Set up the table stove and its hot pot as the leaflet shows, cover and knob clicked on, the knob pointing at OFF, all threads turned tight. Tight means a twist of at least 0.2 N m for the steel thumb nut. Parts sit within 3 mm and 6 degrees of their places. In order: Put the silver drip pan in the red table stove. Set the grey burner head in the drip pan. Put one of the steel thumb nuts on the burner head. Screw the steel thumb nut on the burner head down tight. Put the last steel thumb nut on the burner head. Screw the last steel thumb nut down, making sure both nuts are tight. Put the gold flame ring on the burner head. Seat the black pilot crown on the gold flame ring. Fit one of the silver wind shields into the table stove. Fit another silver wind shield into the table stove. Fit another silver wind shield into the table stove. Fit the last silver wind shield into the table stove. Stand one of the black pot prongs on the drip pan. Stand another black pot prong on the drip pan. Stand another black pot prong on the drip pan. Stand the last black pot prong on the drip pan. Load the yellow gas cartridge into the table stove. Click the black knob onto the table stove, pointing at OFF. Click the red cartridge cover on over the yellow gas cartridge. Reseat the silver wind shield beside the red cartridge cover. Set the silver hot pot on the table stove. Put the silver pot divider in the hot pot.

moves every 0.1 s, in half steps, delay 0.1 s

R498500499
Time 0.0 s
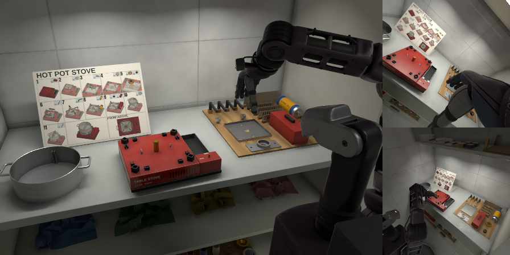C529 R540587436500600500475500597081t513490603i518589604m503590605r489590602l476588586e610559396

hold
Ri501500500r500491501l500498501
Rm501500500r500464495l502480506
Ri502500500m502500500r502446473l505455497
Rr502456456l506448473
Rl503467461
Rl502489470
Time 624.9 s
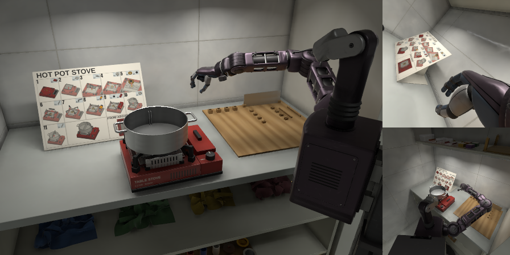C529 R516621553468592521421462548022t513522605i520557605m505557605r491533556l482533550e615589524

R593524592492528490500t501506498i500496499m500496499r500500499l501500500
R595524588492528490500t502518494i499489498m500490497r500501498l500500499
R597524585494528491500t503525487i498485495m499487494r500500498l500500498
R598524583494528491500t499498501i500501500m500500501r500500501l500500501
R601524583491528492500t498484506i501507503m500508504
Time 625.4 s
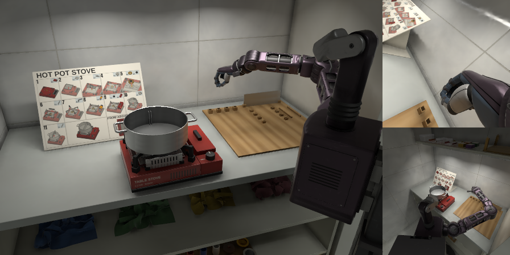C529 R541628577481596521433472569000t514541598i519547603m505545601r492533554l482533548e627595524

R603524579491528492500i501507502
R607526577491528492500t499490503
R609526571490530493500
R611526568490530493500
R608526561490530493500
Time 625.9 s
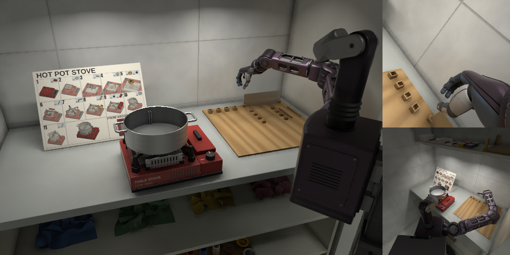C529 R569635596491598515451483586017t512525604i520554605m505554605r491534555l482533550e633600523

R607524556490530493500e507504497
R591520544492524494500e501500498
R573516535495520497500e496500502
R548512522497514498500
R529504515498508499500
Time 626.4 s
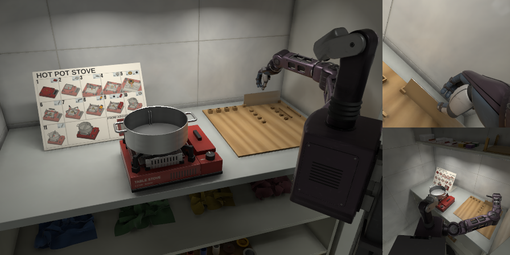C529 R590641607497600509468490594017t512525604i520554605m505554605r491534555l482533550e633601523

R513500506498504499500
hold
hold
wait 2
R498498496
hold
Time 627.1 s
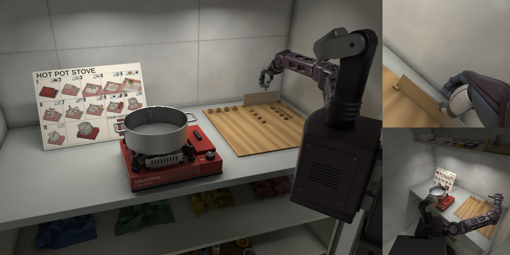C529 R593641609497600508471492595017t512525604i520554605m505554605r491534555l482533550e632601523

R498498496
hold
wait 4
R498508499498500499500
R497520501497500498500
R496534502497498498500
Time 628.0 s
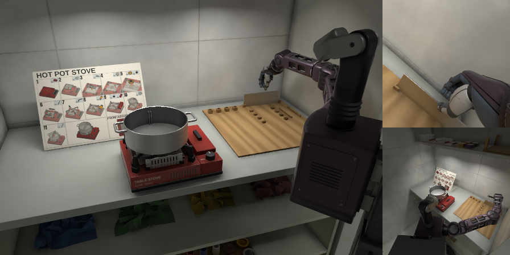C529 R593642609498600508471492595017t512525604i520554605m505554605r491534555l482533550e632601523

R499540502497498498500
R498534499
R499522497
R501510496
hold
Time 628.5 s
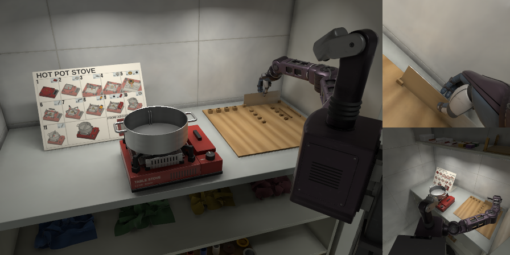C529 R592650609499600505470495595017t512525604i520554605m505554605r491534555l482533550e629603524

hold
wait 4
Rt500504500i500496500m500495500
hold
Rt500504500i500496500m500495500
Rt500504500i500496500m500495500
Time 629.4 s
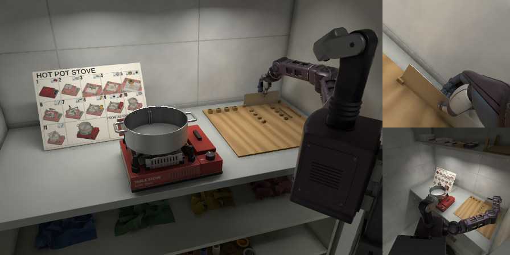C529 R592651609499600505470495595010t512528604i520551605m505550605r491534555l482533550e629603524

Ri500496500m500495500
Rt500504500i500495500m500495500
Rt500504500i500495500m500495500
Rt500502500i500495500m500498500
Rt501507498i499497499m500496498
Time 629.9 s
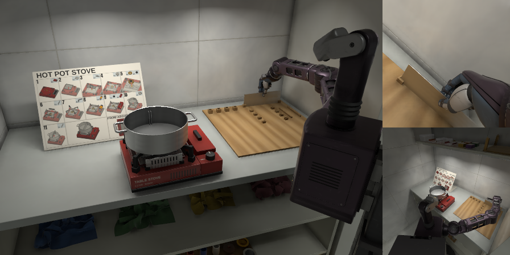C529 R592651609499600505470495595001t512531605i520545606m505544606r491534555l482533550e629603524

Rt503523489i497490495m499489493r500500498l500500498
Rt506536478i496484491m498482488
Rt506538474i496482489m498481486r500500497l501500498
Ri496481489m498480486l501501498
Rt506536475r500500498
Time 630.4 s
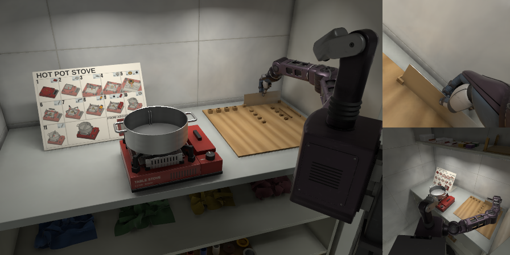C529 R592651609499600505470495595000t512535603i519544605m505544605r492534553l482533548e629603524

Rm498479486r500500498l500500498
Rr500500498l500500498
hold
Rr500500498l500501498
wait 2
Rt506536476r500501498l500501498
hold
R499494497
R499488497
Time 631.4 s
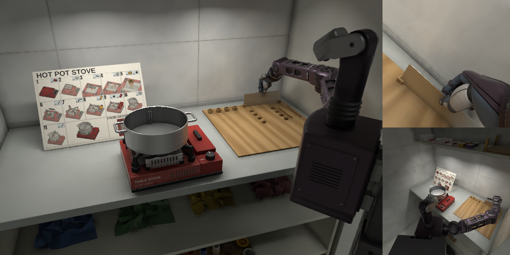C529 R592651609499600505470495595000t512535603i519544605m505544605r492534547l482535543e629603524

R498486496m498479485r500501500
R499486494
R501488496
hold
hold
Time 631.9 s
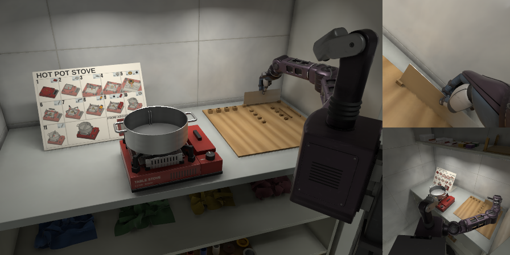C529 R592648609499600505470495595000t513535603i519544605m505544605r492535547l482535543e629603524

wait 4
R499484497
R496468495
R481452482500494500500i496482490r500501499
R461442469500486500500
R439440454503478499500
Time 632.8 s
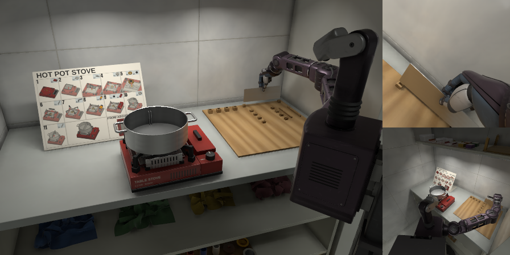C529 R590641607499600505467495594000t513535603i519544605m505544605r492536547l482535542e630600524

R423438443503474499500
R416438438502472501500
R416440438499470502500e487476498
R414440437500468500500e478470500
R416444436502470501500e478472500
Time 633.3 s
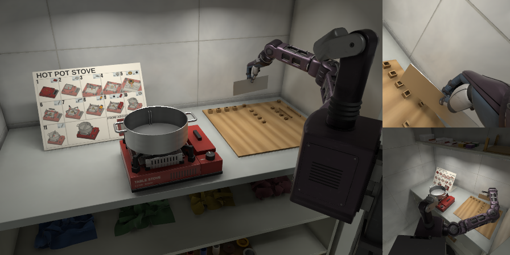C529 R570626593497600506445493583000t513535603i519544605m505544605r492536547l482535542e629595523

R416446431501470503500
R418450428501470503500
R418456425500470500500
R417458422500470500500
R418462418501470503500e468474498
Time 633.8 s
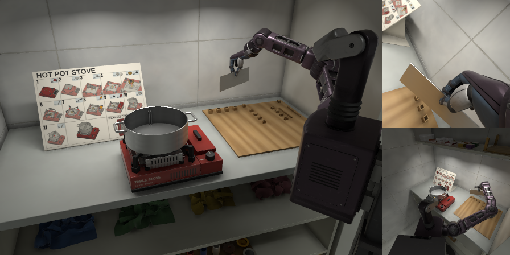C529 R548613576495600506425492566000t513535603i519544605m505543605r492536547l482535542e621589523

R421466417501472503500e469474496
R425468415501472503500e463474497
R421470413499472502500e460476495
R423472414501472503500e456478494
R424474412501472503500e454480493
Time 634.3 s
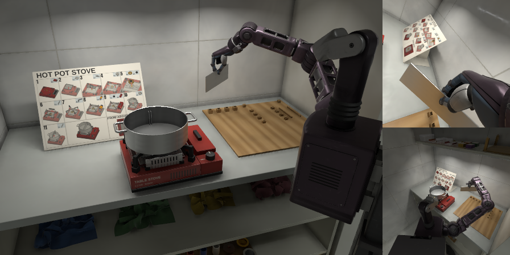C529 R527605554492600505411490545000t513535603i519544605m505543605r492536547l482535542e611582522

R423474410501470503500e449478490
R423474410499470502500
R426476409499470502500
R429480409501472503500t505535476m498478484
R430484404501470503500e442484482
